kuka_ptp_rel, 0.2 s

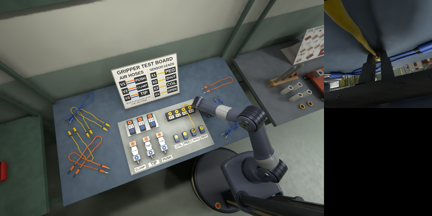R joints -23 56 71 -30 89 -34, 491 65 16, -27 -66 -70, 93 -37 -1, 12. Torso joints 438. Base. Camera 241 605 1086, 35 -16 -92, -34 -94 3

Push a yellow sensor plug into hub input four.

PTP_REL {A1 -0.04, A2 -2.33, A3 -0.48, A4 0.03, A5 2.46, A6 -1.37}
GRIP(0.0)
